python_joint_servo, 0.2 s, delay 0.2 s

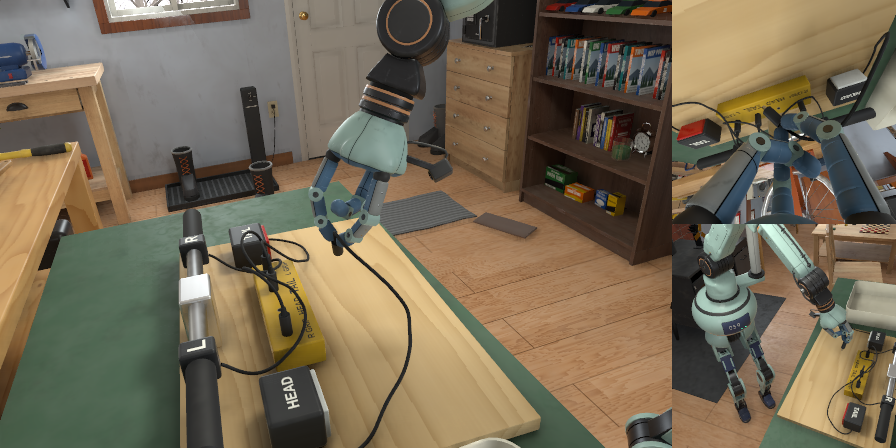R joints -17 30 94 23 27 -80, 575 237 151, 32 32 -89, 14 91 38, 14, tips 0 28 103, 8 0 144, -9 1 144. Torso joints 288. Base. Camera 383 753 440, 32 -84 -45, -95 -31 -8
arm.servo_j([-0.302, 0.521, 1.646, 0.406, 0.472, -1.397])
arm.gripper.move(0.014)
arm.move_thumb(0.000, 0.028, 0.103)
arm.move_index(0.008, 0.000, 0.144)
arm.move_middle(-0.009, 0.001, 0.144)
torso.move(0.288)
base.move(0.000, 0.000, 0.000)

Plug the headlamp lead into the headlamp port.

arm.servo_j([-0.203, 0.586, 1.680, 1.305, 0.492, -2.028])
arm.gripper.move(0.000)
arm.move_index(-0.006, -0.001, 0.137)
arm.move_middle(0.004, 0.000, 0.138)
